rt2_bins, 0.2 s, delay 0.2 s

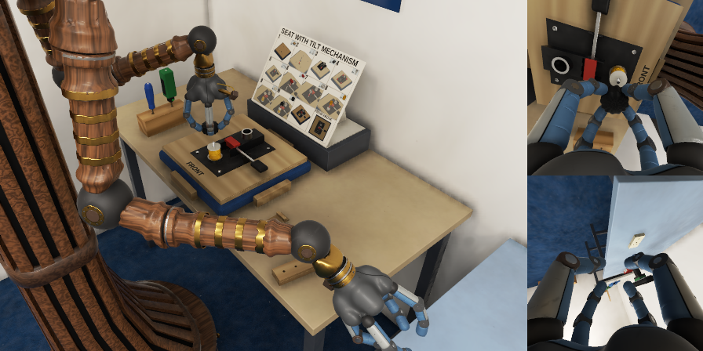R 366 -771 942, 35 -65 -67, 58 -41 70, 53, tips 0 -37 179, 36 0 179, 0 36 179, -37 0 179. L 455 82 987, -1 1 -100, -49 -87 0, 45, tips 0 31 178, 32 0 178, 0 -34 178, -33 0 178. Base. Camera -158 -1012 1772, 47 62 -62, 79 -61 -2

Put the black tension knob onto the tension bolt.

0 128 129 128 128 128 128 185 128 128 128 128 128 128 128 128 128 128 128 128 128 127 127 129 129 129 215 128 128 128 128 128 128 128 128 128 128 128 128 128 128 128
